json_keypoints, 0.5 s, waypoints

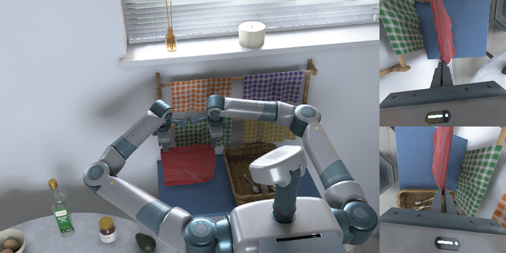R 664 120 247, 33 0 -94, 94 0 33, 8. L 663 328 246, 32 0 -95, -95 1 -32, 2. Base. Camera -752 311 1364, 81 -5 -58, -10 -99 -5
{"right": {"points": [624.2, 119.6, 360.1, 650.1, 119.9, 242.1, 676.9, 119.9, 251.4]}, "left": {"points": [623.9, 327.8, 359.6, 652.4, 328.0, 242.5, 673.3, 327.9, 249.7]}, "base": [0.0, 0.0, 0.000]}

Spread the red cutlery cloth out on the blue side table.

{"right": {"points": [649.5, 118.0, 376.0, 689.3, 117.9, 262.0, 713.2, 118.0, 273.4]}, "left": {"points": [649.5, 327.9, 375.8, 691.4, 328.7, 262.9, 709.5, 328.7, 271.4]}}
